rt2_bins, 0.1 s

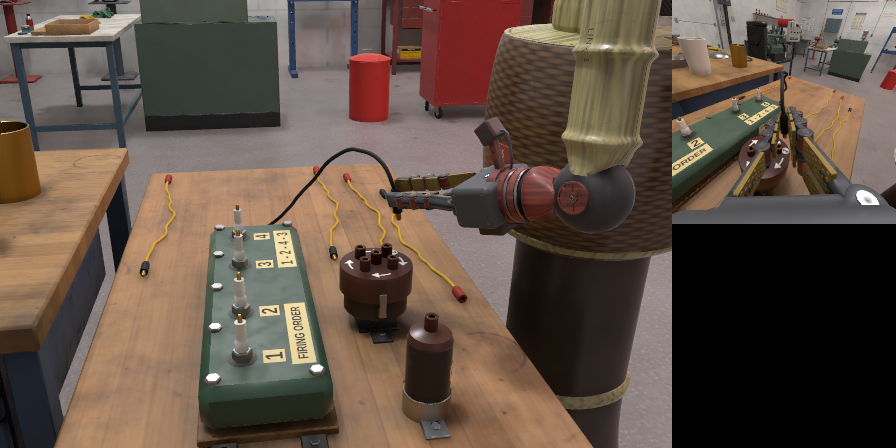R 439 138 196, 37 -89 -28, -90 -42 14, 12. Base. Camera 803 908 512, -30 -87 -39, -95 32 0

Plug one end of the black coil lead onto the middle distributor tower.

0 134 129 124 127 117 138 255 128 128 128
